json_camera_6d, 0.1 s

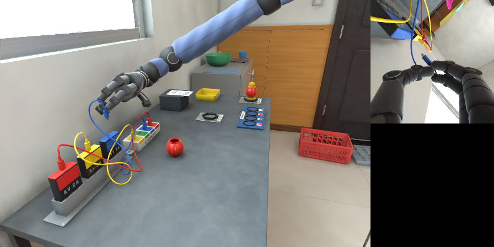R -224 -48 625, -36 50 -79, 62 -50 -60, 0, tips 0 -7 159, 15 7 161, -15 9 159. Base. Camera 397, -3 -91 -40
{"arm": {"position": [-0.224, -0.048, 0.625], "rotation": [0.691, 0.711, 0.130, 0.625, -0.497, -0.603], "gripper": 0.000, "thumb": [0.000, -0.007, 0.159], "index": [0.015, 0.007, 0.161], "middle": [-0.015, 0.009, 0.159]}, "base": [0.000, 0.000, 0.000]}

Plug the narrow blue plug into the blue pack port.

{"arm": {"position": [-0.224, -0.043, 0.630], "rotation": [0.684, 0.716, 0.137, 0.631, -0.488, -0.603], "gripper": 0.001, "thumb": [0.000, -0.005, 0.157], "index": [0.015, 0.002, 0.159], "middle": [-0.015, 0.008, 0.159]}, "base": [0.000, 0.000, 0.000]}
